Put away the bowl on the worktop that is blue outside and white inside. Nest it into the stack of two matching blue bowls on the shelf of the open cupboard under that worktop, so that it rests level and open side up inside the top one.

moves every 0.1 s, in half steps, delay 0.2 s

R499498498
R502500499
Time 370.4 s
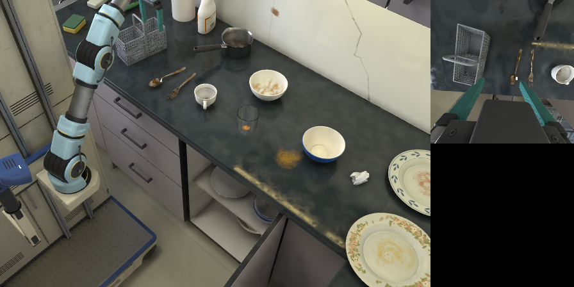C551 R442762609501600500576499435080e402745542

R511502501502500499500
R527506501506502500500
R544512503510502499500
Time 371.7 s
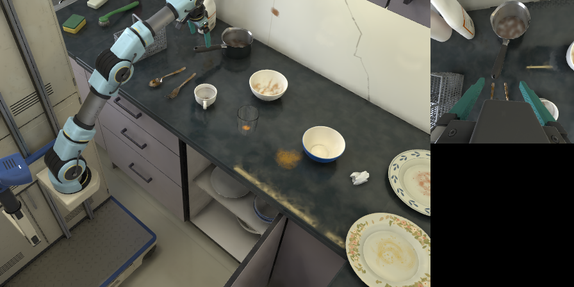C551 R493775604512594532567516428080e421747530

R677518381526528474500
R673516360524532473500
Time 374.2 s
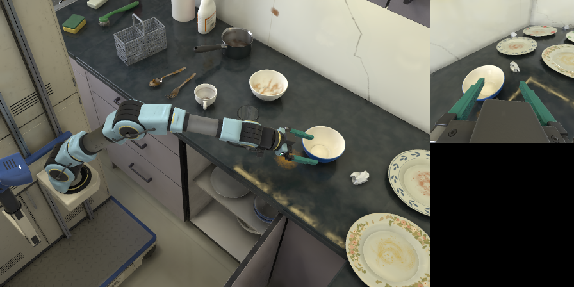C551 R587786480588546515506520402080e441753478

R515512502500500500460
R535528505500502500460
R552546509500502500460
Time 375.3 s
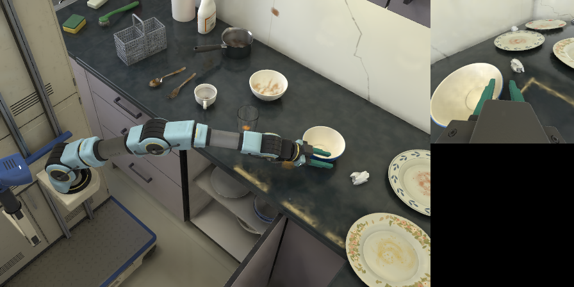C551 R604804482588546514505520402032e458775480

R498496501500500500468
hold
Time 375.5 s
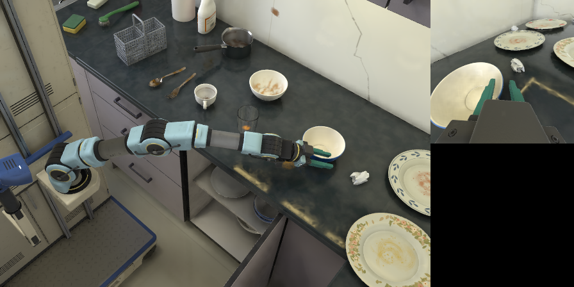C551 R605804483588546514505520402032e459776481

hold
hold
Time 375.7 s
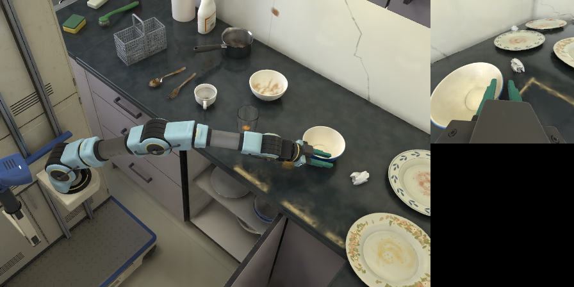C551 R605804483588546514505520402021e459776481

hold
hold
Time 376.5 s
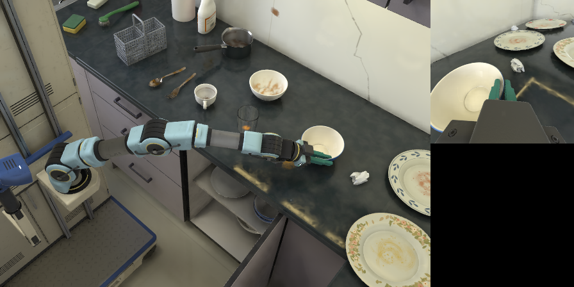C551 R605803483588546514505519402010e459776481

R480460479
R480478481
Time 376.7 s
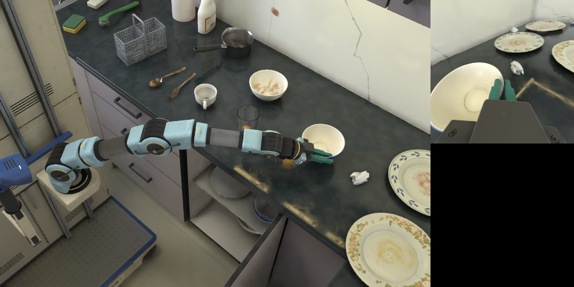C551 R604799482588546514505519402011e458775481

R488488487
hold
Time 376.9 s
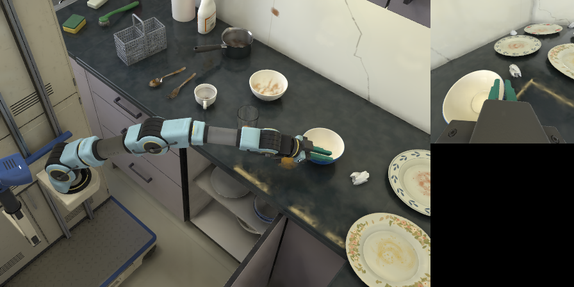C551 R602795480588546514505520402011e456772480

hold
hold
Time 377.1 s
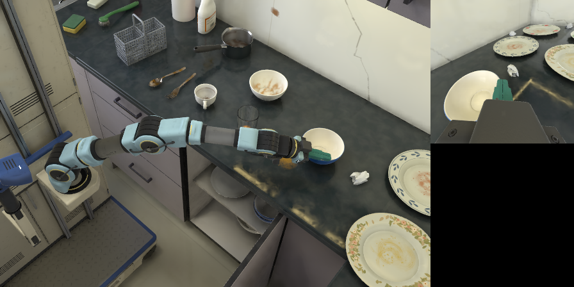C551 R601794478588546514505520402000e455770479

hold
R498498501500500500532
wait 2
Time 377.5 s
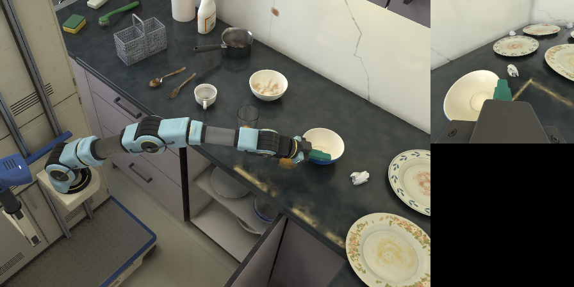C551 R601794478588546514505520402000e455771479

hold
hold
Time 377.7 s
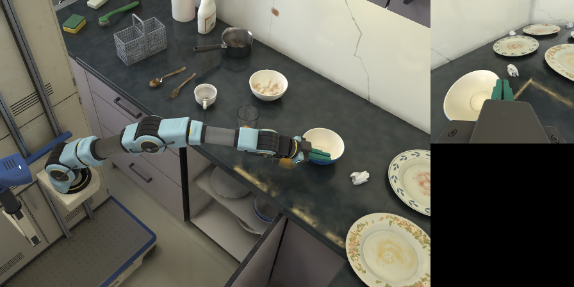C551 R601794478588546514505520402008e455770479

hold
hold
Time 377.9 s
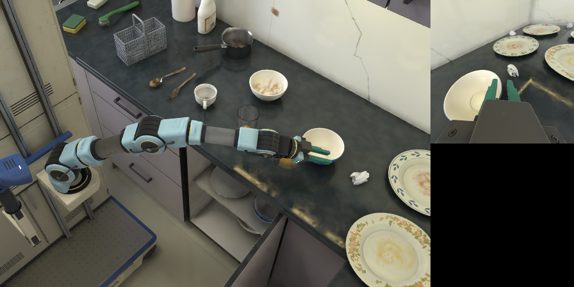C551 R601794478588546514505520402026e455770479

hold
R503502503
R511514509
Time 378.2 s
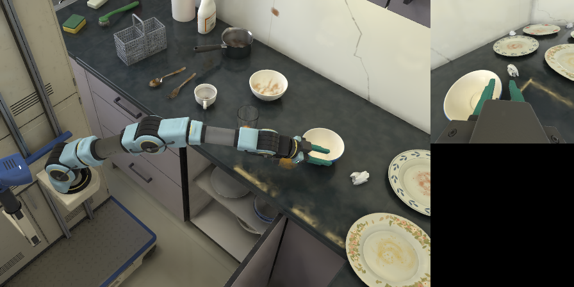C551 R601794478588546514505520402032e455770479

R516526512
R511534509
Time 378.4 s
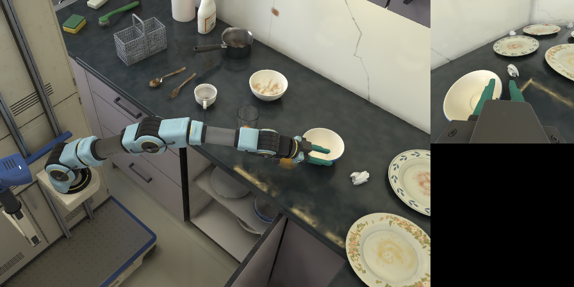C551 R601794479588546514505520402032e455771479

R503532503
R498528501
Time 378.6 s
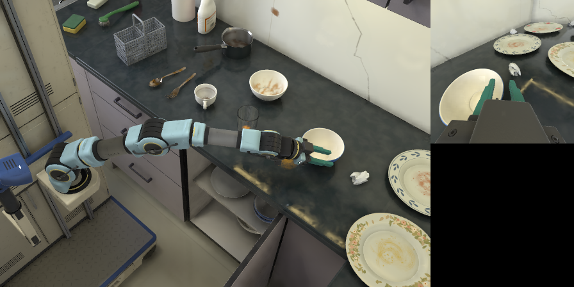C551 R603798480588546514505520402032e457774479

R498518499
R498506501
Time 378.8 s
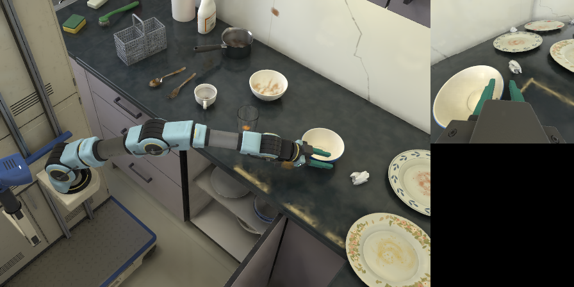C551 R603802480588546514505520402032e458774479

hold
R498498501500500500468
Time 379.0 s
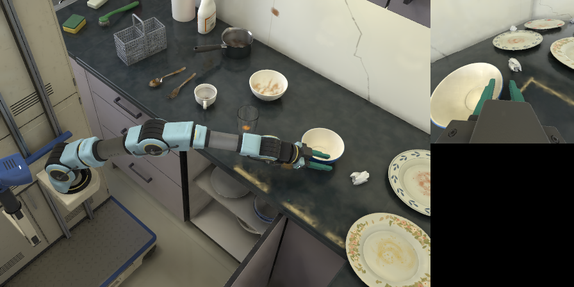C551 R603804480588546514505520402032e457774479

hold
hold
hold
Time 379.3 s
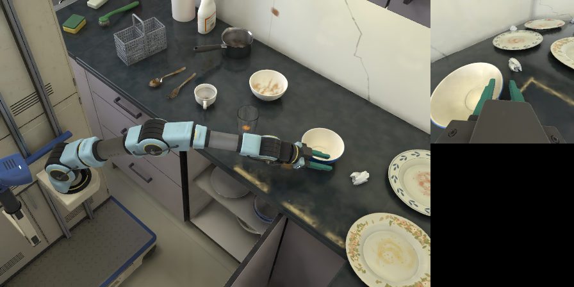C551 R603804480588546514505520402032e457774479

R500498500
hold
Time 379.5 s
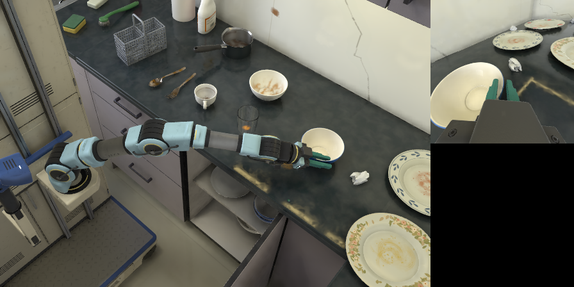C551 R603804480588546514505520402014e457774479

hold
hold
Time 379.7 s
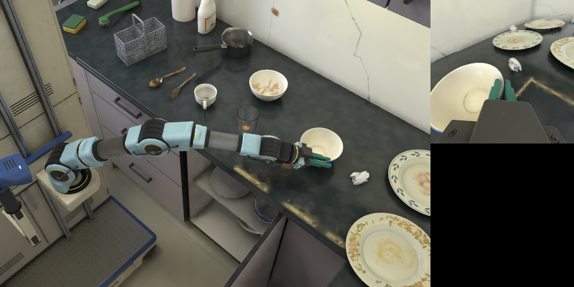C551 R603804480588546514505520402011e457774479

hold
hold
R500496500
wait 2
R499484498
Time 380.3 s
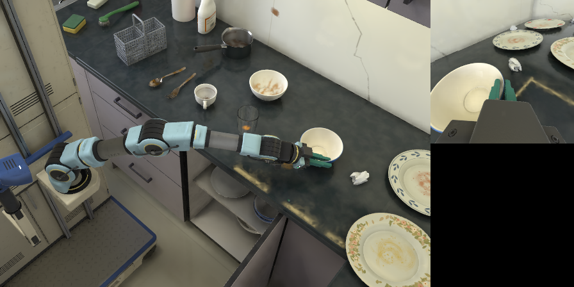C551 R603804480588546514505519402010e458774479

R499470496
R492458492
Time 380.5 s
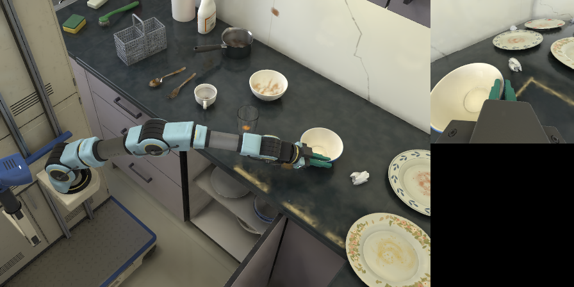C551 R603804480588546514505519402010e458774479

R486456485
R480462479
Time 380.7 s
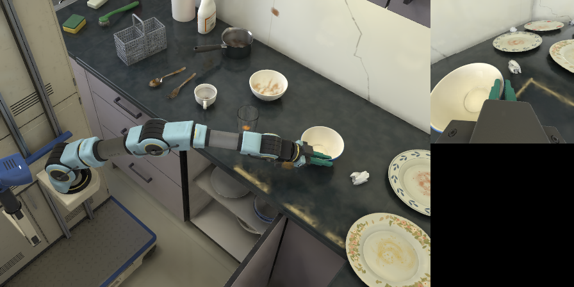C551 R603800480588546514505519402010e458775479

R478472479
R486482487
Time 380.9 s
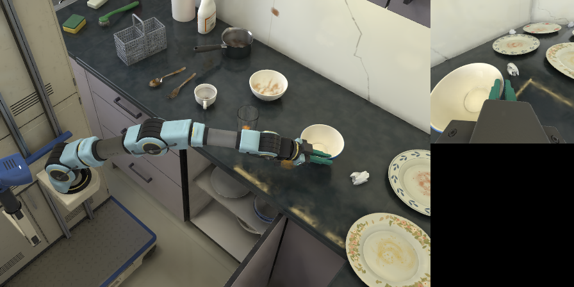C551 R602796478588546514505519402010e457773479

hold
hold
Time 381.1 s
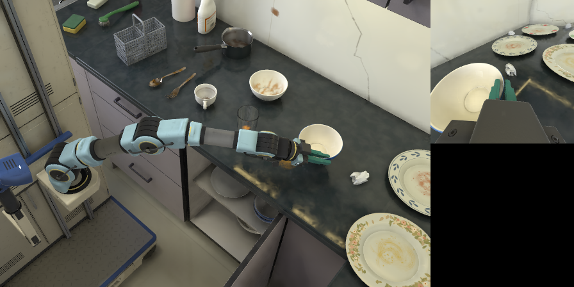C551 R600794476588546514505519402010e454770477

R498496501504500499500
hold
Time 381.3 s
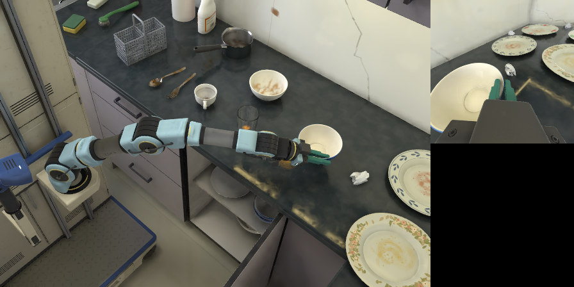C551 R600794476588546514505519402010e454769477

hold
R498496501
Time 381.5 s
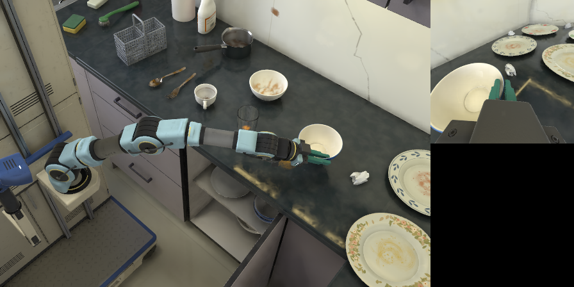C551 R600794476588546514505520402010e454769477

hold
R488490493
R470476481
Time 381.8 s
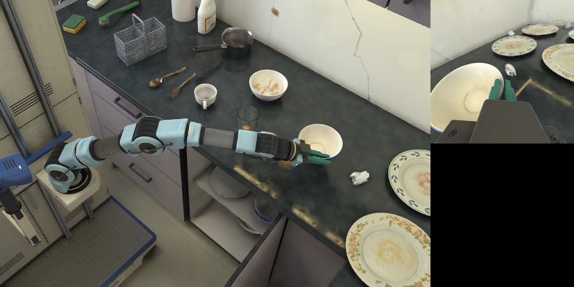C551 R600794476588546514505520402010e454769477

R450460468
R432450456
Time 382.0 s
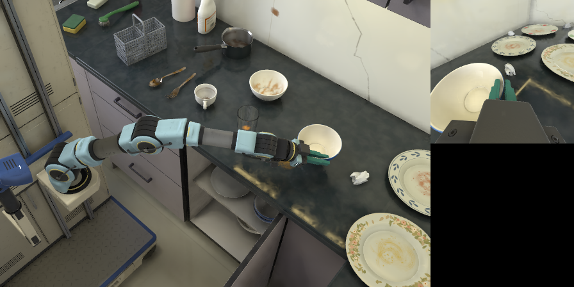C551 R598793474588546514505520402010e453768476

R422446451
R419450447
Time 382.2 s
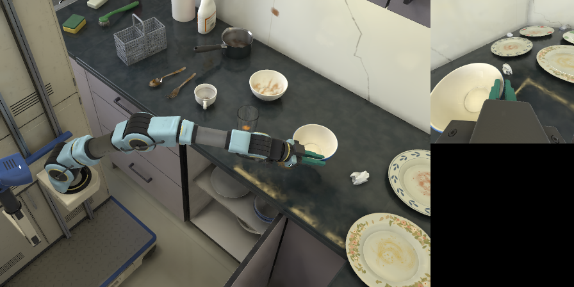C551 R592788470588545514505520402010e448762474

R417458446501498502500
R412466443501496502500
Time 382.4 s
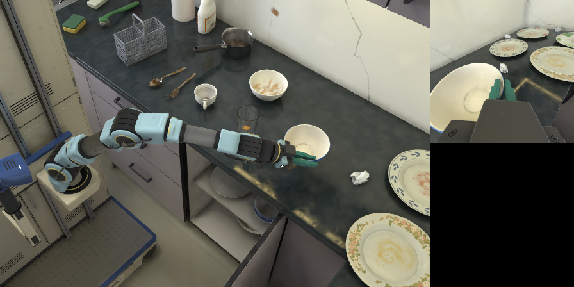C551 R584783465588545514505520402010e440754470

R410476444
R411484441502496499500
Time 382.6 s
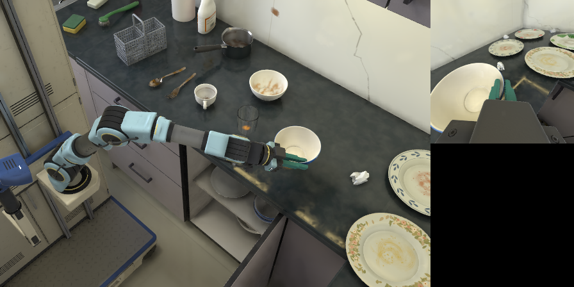C551 R574779458588546515506520402010e432747467

R411492441
R409500438500496500500
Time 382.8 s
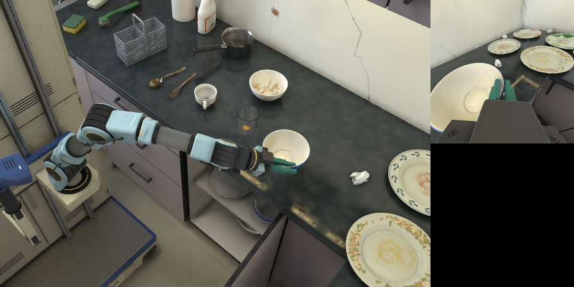C551 R565777452587546516507520402010e423742463

R410508442500494500500
R411514441500494500500
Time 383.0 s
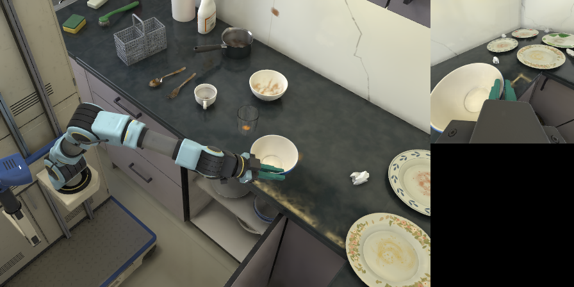C551 R555776446587546517509520402010e415738460

R416528444
R424550450502496501500e461492486
